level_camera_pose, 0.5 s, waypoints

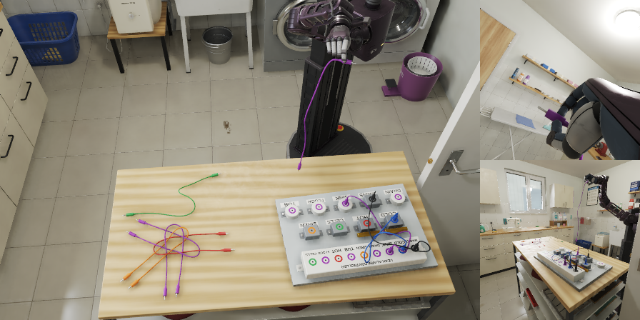R 275 827 976, 3 67 -74, -27 -71 -65, 2, tips 16 29 90, 15 48 92, 6 38 53, -9 36 47, -19 36 43. Base. Camera 1427, -2 79 61, 100 3 0
R569707494503567426473429435002t500500500i500500500m500500500r500500500l500500500 B500500500

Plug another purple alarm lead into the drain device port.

R561720498488569428492428432000t501508496i501492496
